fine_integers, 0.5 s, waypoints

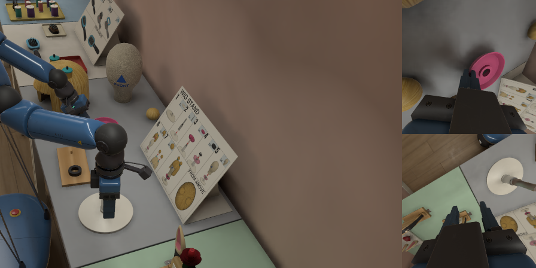R 466 -483 983, 0 0 -100, 3 100 0, 51. L 410 126 790, 49 -7 -87, 86 -12 49, 4. Base. Camera 423 -1249 1826, 25 76 -60, 97 -20 15
46566,-48274,98309,-514,-31386,74,5050,41015,12644,79031,20484,17755,4650,397,0,0,0

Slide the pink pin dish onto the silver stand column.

46532,-48278,98325,-514,-31390,78,5050,42843,3833,89110,23160,14775,2700,15,-1,0,1
